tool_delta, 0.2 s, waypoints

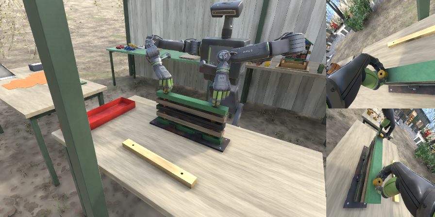R 16 382 999, 1 100 1, 59 0 -81, 19, tips 15 31 124, 24 66 125, 5 64 124, -10 42 56, -22 42 51. L 262 383 825, 0 100 0, 23 0 97, 19, tips 15 -29 124, 24 -63 125, 6 -64 125, -10 -43 56, -22 -42 51. Base. Camera 1399, 0 45 89, 100 0 0

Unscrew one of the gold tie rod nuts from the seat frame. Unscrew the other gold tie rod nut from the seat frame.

R502500500501500452485t503522492i498487496m500491496r500500500l501499501 L500499501499499453485t501482495i499506498m500509497r500500500l500500500 B500500500
